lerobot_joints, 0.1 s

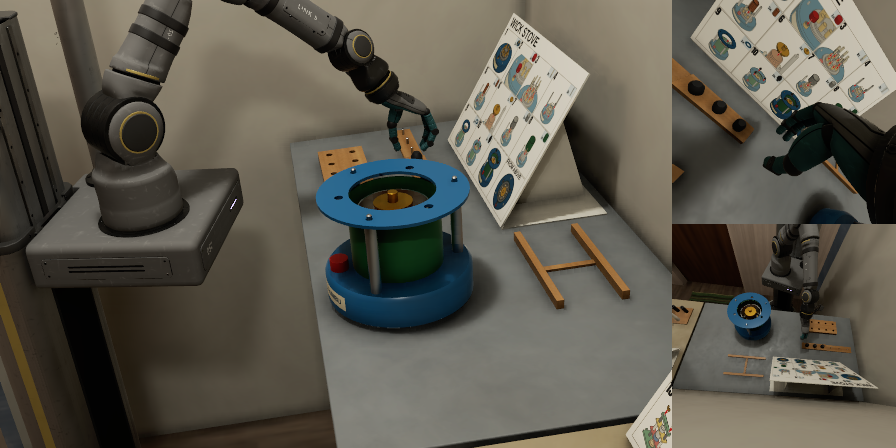R joints -48 30 -15 103 -19 18 42, 481 277 119, -6 -1 -100, 97 22 -6, 35, tips 13 15 104, 20 63 105, 5 63 105. Torso joints 565. Base. Camera 609 -1187 734, -17 87 -46, 99 14 -10
{"j1.pos": -48.4, "j2.pos": 30.4, "j3.pos": -14.9, "j4.pos": 102.8, "j5.pos": -19.0, "j6.pos": 17.7, "j7.pos": 41.6, "grip.pos": 43, "thumb_x.pos": 13.0, "thumb_y.pos": 15.4, "thumb_z.pos": 104.4, "index_x.pos": 20.0, "index_y.pos": 63.3, "index_z.pos": 105.3, "middle_x.pos": 5.2, "middle_y.pos": 62.8, "middle_z.pos": 105.2, "t1.pos": 565.5, "forward.pos": 0.0, "left.pos": 0.0, "turn_left.pos": 0.0}

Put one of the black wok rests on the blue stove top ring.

{"j1.pos": -59.9, "j2.pos": 41.4, "j3.pos": -24.2, "j4.pos": 92.5, "j5.pos": -19.5, "j6.pos": 21.4, "j7.pos": 57.3, "grip.pos": 44, "thumb_x.pos": 13.2, "thumb_y.pos": 15.1, "thumb_z.pos": 104.5, "index_x.pos": 20.0, "index_y.pos": 62.7, "index_z.pos": 105.4, "middle_x.pos": 5.2, "middle_y.pos": 62.7, "middle_z.pos": 104.7, "t1.pos": 565.5, "forward.pos": -0.2, "left.pos": 0.1, "turn_left.pos": 0.0}
